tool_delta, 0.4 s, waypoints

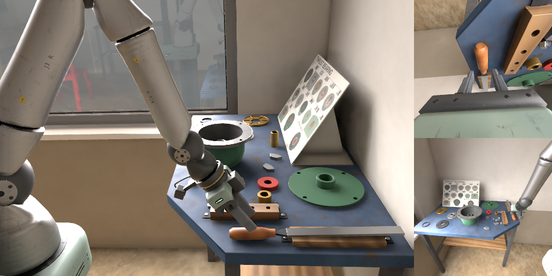R 70 495 644, 59 81 -5, 8 0 100, 42. Camera 553, -2 41 91, 100 5 0

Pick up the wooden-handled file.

R515500542
